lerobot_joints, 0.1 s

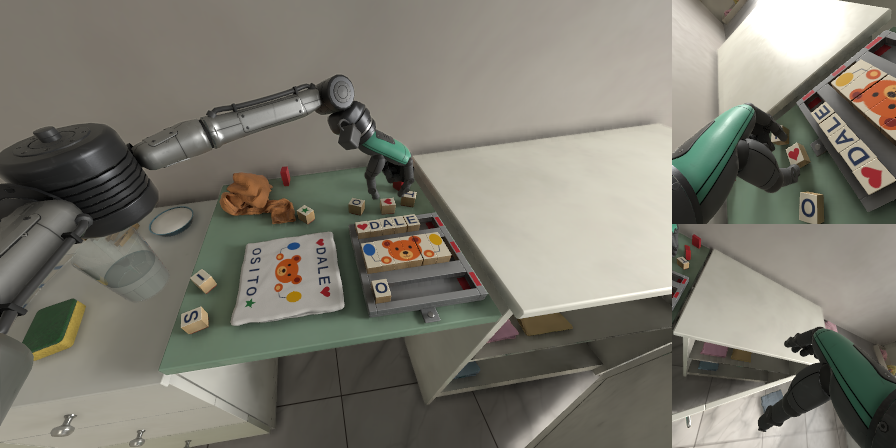R joints 75 129 -22 119 124 -77 10, 353 -408 311, 0 0 -100, 100 0 0, 96, tips 15 -12 123, 21 106 124, 4 106 125, -13 107 122, -28 104 102. L joints 107 29 -90 71 112 -59 -37, 642 39 51, 0 0 -100, -30 95 0, 23, tips 15 -20 124, 15 -73 126, 7 -44 74, -10 -40 66, -22 -39 59. Torso joints 129. Base. Head 15 28. Camera 212 23 376, 68 22 -70, 24 -97 -7
{"right_j1.pos": 75.0, "right_j2.pos": 128.6, "right_j3.pos": -21.8, "right_j4.pos": 118.7, "right_j5.pos": 123.8, "right_j6.pos": -77.4, "right_j7.pos": 10.2, "right_grip.pos": 100, "right_thumb_x.pos": 14.9, "right_thumb_y.pos": -12.0, "right_thumb_z.pos": 123.1, "right_index_x.pos": 21.1, "right_index_y.pos": 105.6, "right_index_z.pos": 124.2, "right_middle_x.pos": 3.9, "right_middle_y.pos": 106.3, "right_middle_z.pos": 125.3, "right_ring_x.pos": -12.5, "right_ring_y.pos": 106.7, "right_ring_z.pos": 121.6, "right_little_x.pos": -28.2, "right_little_y.pos": 104.4, "right_little_z.pos": 102.2, "left_j1.pos": 107.1, "left_j2.pos": 29.4, "left_j3.pos": -90.4, "left_j4.pos": 70.8, "left_j5.pos": 112.0, "left_j6.pos": -59.1, "left_j7.pos": -37.0, "left_grip.pos": 24, "left_thumb_x.pos": 15.2, "left_thumb_y.pos": -20.3, "left_thumb_z.pos": 123.9, "left_index_x.pos": 15.2, "left_index_y.pos": -73.4, "left_index_z.pos": 125.5, "left_middle_x.pos": 6.6, "left_middle_y.pos": -43.6, "left_middle_z.pos": 74.1, "left_ring_x.pos": -10.0, "left_ring_y.pos": -40.4, "left_ring_z.pos": 65.8, "left_little_x.pos": -21.7, "left_little_y.pos": -38.9, "left_little_z.pos": 59.3, "t1.pos": 128.5, "forward.pos": 0.0, "left.pos": 0.0, "turn_left.pos": 0.0, "pan.pos": 14.6, "tilt.pos": 28.2}

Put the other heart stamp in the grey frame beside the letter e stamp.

{"right_j1.pos": 75.0, "right_j2.pos": 128.6, "right_j3.pos": -21.8, "right_j4.pos": 118.7, "right_j5.pos": 123.8, "right_j6.pos": -77.4, "right_j7.pos": 10.2, "right_grip.pos": 100, "right_thumb_x.pos": 14.9, "right_thumb_y.pos": -12.0, "right_thumb_z.pos": 123.1, "right_index_x.pos": 21.1, "right_index_y.pos": 105.6, "right_index_z.pos": 124.3, "right_middle_x.pos": 3.9, "right_middle_y.pos": 106.3, "right_middle_z.pos": 125.3, "right_ring_x.pos": -12.6, "right_ring_y.pos": 106.7, "right_ring_z.pos": 121.6, "right_little_x.pos": -28.2, "right_little_y.pos": 104.3, "right_little_z.pos": 102.2, "left_j1.pos": 107.0, "left_j2.pos": 29.4, "left_j3.pos": -90.5, "left_j4.pos": 71.0, "left_j5.pos": 111.7, "left_j6.pos": -58.8, "left_j7.pos": -36.8, "left_grip.pos": 24, "left_thumb_x.pos": 15.3, "left_thumb_y.pos": -19.6, "left_thumb_z.pos": 123.9, "left_index_x.pos": 15.2, "left_index_y.pos": -73.3, "left_index_z.pos": 125.5, "left_middle_x.pos": 6.6, "left_middle_y.pos": -43.7, "left_middle_z.pos": 73.6, "left_ring_x.pos": -10.0, "left_ring_y.pos": -40.4, "left_ring_z.pos": 65.9, "left_little_x.pos": -20.8, "left_little_y.pos": -38.8, "left_little_z.pos": 59.2, "t1.pos": 128.6, "forward.pos": 0.0, "left.pos": -0.1, "turn_left.pos": 0.0, "pan.pos": 14.6, "tilt.pos": 28.2}
